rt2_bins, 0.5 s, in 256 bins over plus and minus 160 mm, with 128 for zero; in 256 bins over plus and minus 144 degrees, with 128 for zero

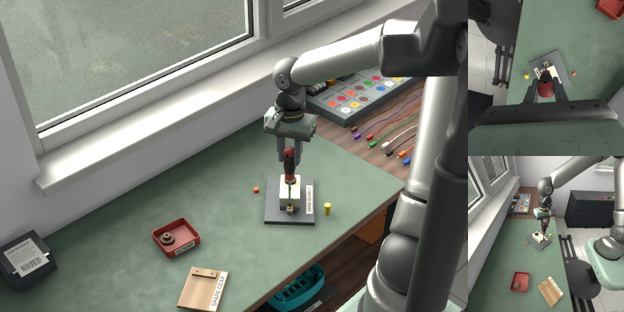R 451 -112 198, -1 2 -100, 91 41 0, 28. Base. Camera -283 645 1026, 62 -49 -61, -66 -75 -6

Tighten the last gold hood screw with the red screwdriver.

0 128 128 128 128 128 134 211 128 128 128
